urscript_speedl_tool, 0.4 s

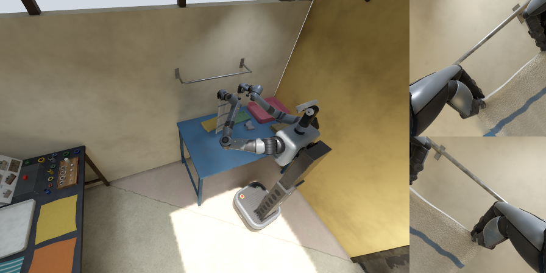R 363 975 1424, -29 87 40, -51 -50 70, 0, tips 15 36 123, 23 43 122, 6 49 125, -13 47 121. L 194 973 1322, -20 86 47, 35 51 -79, 0, tips 17 -28 122, 23 -42 121, 6 -40 120, -13 -48 121. Base. Camera 1469, 3 75 66, 100 -5 0

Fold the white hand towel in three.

speedl(in_tool([0.001, -0.001, 0.005, 0.00, 0.00, 0.00]), a=5) # right
rq_move(255) # right
set_thumb([0.000, 0.000, 0.000]) # right
set_index([0.000, 0.000, 0.000]) # right
set_middle([0.000, 0.000, 0.000]) # right
set_ring([0.000, 0.000, 0.000]) # right
speedl(in_tool([0.000, 0.003, 0.003, 0.00, 0.00, 0.00]), a=5) # left
rq_move(255) # left
set_thumb([0.000, 0.000, 0.000]) # left
set_index([0.000, 0.000, 0.000]) # left
set_middle([0.000, 0.000, 0.000]) # left
set_ring([0.000, 0.000, 0.000]) # left
set_base([0.000, 0.000, 0.000])
